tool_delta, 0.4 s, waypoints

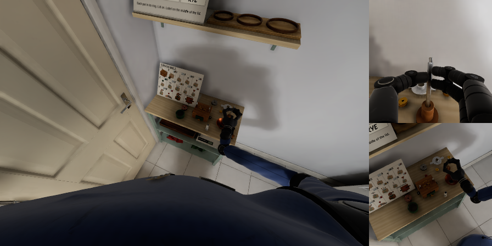R 396 808 620, 40 1 92, 92 1 -40, 3, tips 0 -15 158, 15 11 160, -15 11 160. Base. Camera 931, 0 86 52, 100 0 0

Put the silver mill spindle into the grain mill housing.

R513500500500500500497t500504498i500496498m500496498 B500500500
